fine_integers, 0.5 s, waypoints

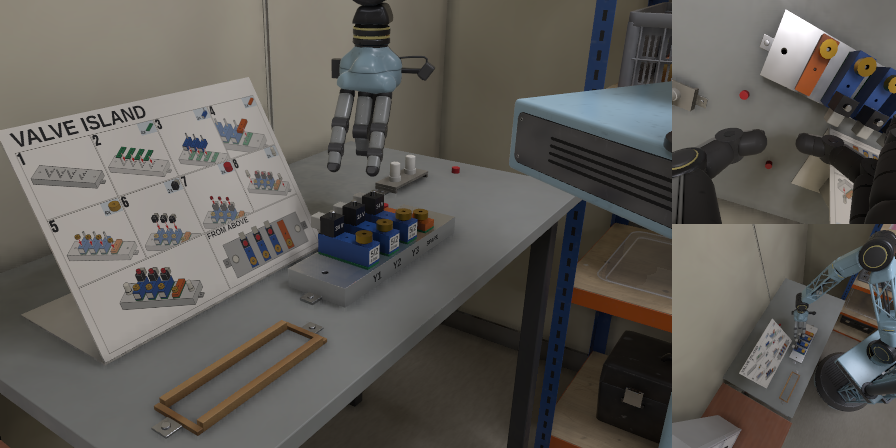R 557 218 140, 0 0 -100, -78 62 0, 30, tips 0 -30 158, 30 121 161, 0 23 159, -30 123 158. Base. Camera -406 702 460, 84 -37 -39, -40 -91 -1
55717,21751,14006,-13632,28252,18,2957,0,-3020,15834,3034,12068,16061,0,2267,15950,-3034,12293,15778,0,0,0

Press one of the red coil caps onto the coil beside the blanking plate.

60436,16844,8984,-5299,30904,-63,2951,0,-2739,15740,3034,12464,15711,0,2580,16027,-3034,12465,15631,20,2,-4
